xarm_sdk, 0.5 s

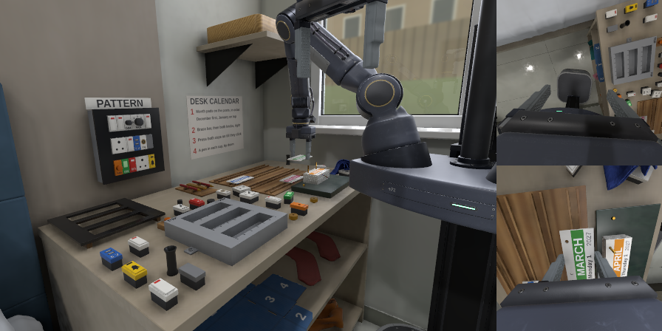R -4 -571 885, 0 -1 -100, -31 95 -1, 57. L 445 -34 1147, 0 0 -100, 0 -100 0, 110. Base. Camera 777 249 1093, -53 -82 -21, -84 54 -3
right.set_servo_cartesian([-4.0, -570.7, 884.9, -179.7, -0.1, -162.0])
right.set_gripper_position(441)
left.set_servo_cartesian([444.6, -34.4, 1146.9, -179.8, 0.1, 0.0])
left.set_gripper_position(850)
base.move(0.0, 0.0, 0.0)

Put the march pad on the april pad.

right.set_servo_cartesian([3.5, -473.9, 884.5, -180.0, -0.1, -162.0])
right.set_gripper_position(403)
left.set_servo_cartesian([444.5, -34.4, 1146.9, -179.9, 0.1, 0.0])
base.move(0.0, -0.1, 0.0)
